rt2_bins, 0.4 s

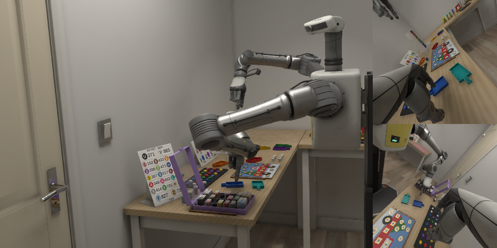R 523 -391 346, 1 1 -100, 8 100 1, 24, tips 14 23 134, 16 79 136, 7 47 80, -11 43 71. L 461 -62 79, 12 -6 -99, -28 96 -9, 38, tips 12 -13 134, 16 -88 135, 7 -47 80, -11 -43 71. Base. Camera -29 1701 609, 37 -91 -16, -93 -37 -6

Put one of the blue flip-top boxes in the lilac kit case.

0 128 128 128 128 128 128 194 128 128 128 128 128 128 128 128 128 128 128 128 128 127 128 128 128 128 161 128 128 128 128 128 128 128 128 128 128 128 128 128 48 129
